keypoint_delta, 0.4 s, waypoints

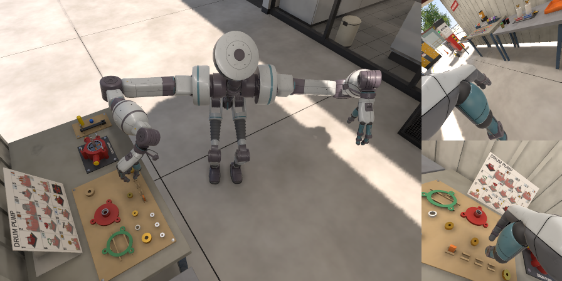R -397 1121 737, -7 100 -5, -89 -9 -44, 5, tips 21 39 153, 24 76 155, 8 54 93. L 706 970 909, 0 100 0, -2 0 100, 119, tips 21 14 152, 30 -130 154, 6 -130 154. Base. Camera 1230, 0 75 66, 100 0 0

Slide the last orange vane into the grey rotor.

R558534442503500500495499496t500500500i500500500m500499501 L500500500500500500500500500 B500500500
